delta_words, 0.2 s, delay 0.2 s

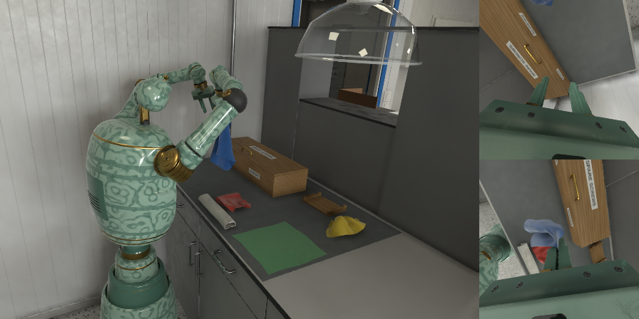R -34 358 1555, 22 93 30, 85 -33 40, 2. L -142 370 1751, 31 94 17, -92 25 29, 40. Base. Camera 1644, 2 34 94, 100 -5 0

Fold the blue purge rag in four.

R right 1 near 1 tipaway 2 cw 7 tipleft 2 close 2 L right 4 down 12 tipnear 7 ccw 3 B500500500
